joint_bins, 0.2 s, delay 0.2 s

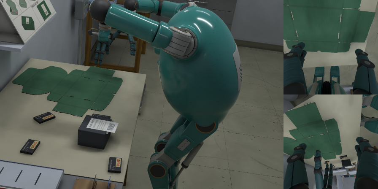R joints 66 69 -37 131 90 -82 -96, 384 -136 166, 5 37 -93, -98 19 2, 126, tips 0 -75 146, 12 74 147, -12 74 147. L joints 122 37 -95 98 -76 71 -6, 439 -18 157, 0 0 -100, 0 -100 0, 126, tips 0 75 145, 12 -74 147, -12 -74 147. Torso joints 433. Base. Camera -104 1819 972, 15 -87 -46, -97 -23 11

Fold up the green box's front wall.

155 129 101 133 128 131 131 255 128 128 128 128 128 128 128 128 128 128 128 128 128 128 128 128 255 128 128 128 128 128 128 128 128 128 128 128 128 128
